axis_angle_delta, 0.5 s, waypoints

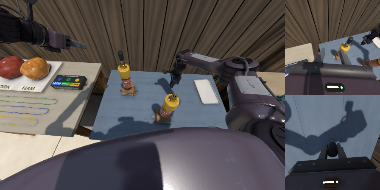R 562 -354 77, 0 0 -100, 98 -21 0, 29. L 578 191 491, 60 -46 -65, -61 -80 0, 48. Base. Camera 124 -13 739, 50 -10 -86, -19 -98 0

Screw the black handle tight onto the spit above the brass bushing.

right position: -9.0 1.8 16.9; rotation: 0.00 -0.01 1.00 16.0; gripper: 0.0
left position: -0.1 0.0 0.1
base: 0.0 0.0 0.0
